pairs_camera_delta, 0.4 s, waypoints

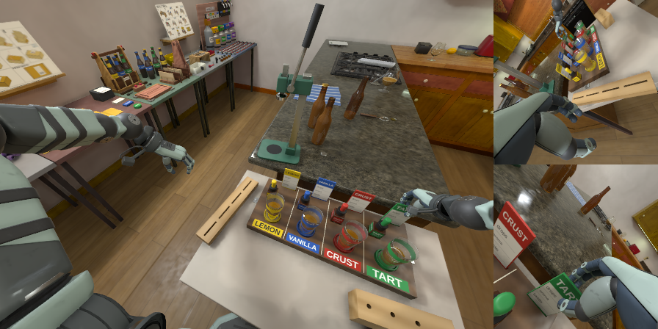R 513 142 580, 3 64 77, 36 -72 59, 26, tips 13 20 104, 20 59 105, 5 59 106, -8 34 55. L -224 21 613, 0 71 71, -99 9 -9, 37, tips 13 -15 104, 20 -64 105, 5 -64 105, -9 -34 55. Base. Camera 640, 0 -70 -71

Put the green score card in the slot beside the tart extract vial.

R: position x=-2 y=-29 z=-36 rotation rx=-0.3 ry=+0.0 rz=+0.0 grip=+11 thumb thumb_x=+0 thumb_y=-8 thumb_z=+0 index index_x=+0 index_y=+8 index_z=+0 middle middle_x=+0 middle_y=+7 middle_z=-1 ring ring_x=+0 ring_y=+0 ring_z=+0 | L: position x=+0 y=+0 z=+0 grip=+1 thumb thumb_x=+0 thumb_y=+0 thumb_z=+0 index index_x=+0 index_y=+0 index_z=+0 middle middle_x=+0 middle_y=+1 middle_z=+0 ring ring_x=+0 ring_y=+0 ring_z=+0 | base forward=+0 left=+0 turn_left=+0.0
